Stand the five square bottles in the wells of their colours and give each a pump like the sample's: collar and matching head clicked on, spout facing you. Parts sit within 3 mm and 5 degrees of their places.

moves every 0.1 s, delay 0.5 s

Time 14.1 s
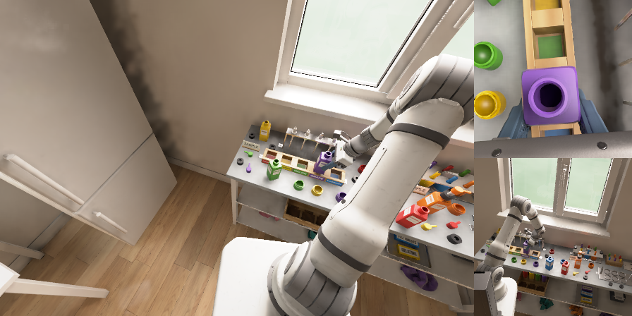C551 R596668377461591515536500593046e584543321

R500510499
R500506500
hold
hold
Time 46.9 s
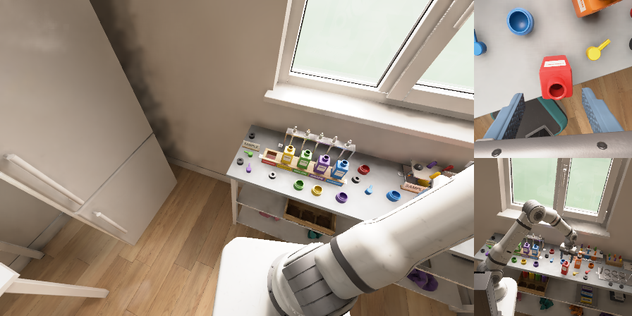C551 R666654319500600500580500441066e600536290

R500529501500499500500
R499526501
R499521500
R500516499
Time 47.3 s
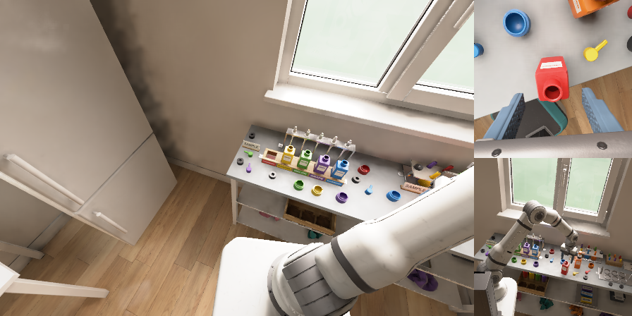C551 R667655319500600500580500440066e602537290

R500508499
hold
hold
hold
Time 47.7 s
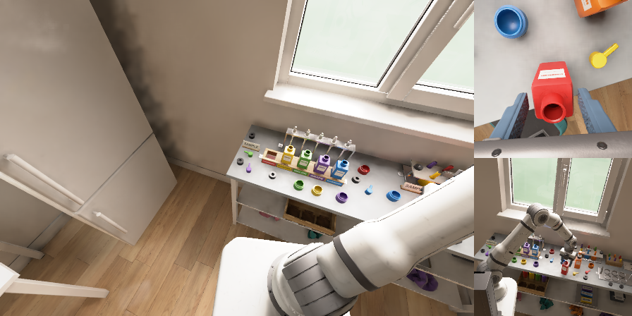C551 R666666320500600500581500441057e606542293

R500500500500500500485
hold
hold
hold
hold
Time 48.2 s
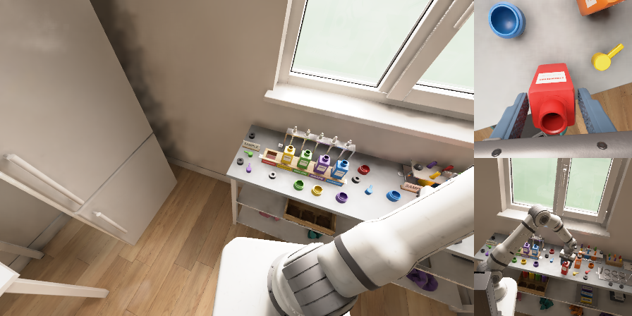C551 R666668319500600500581500441057e607543293

hold
R500498501500500500495
R498489502
R493479504
R478474512500498500500
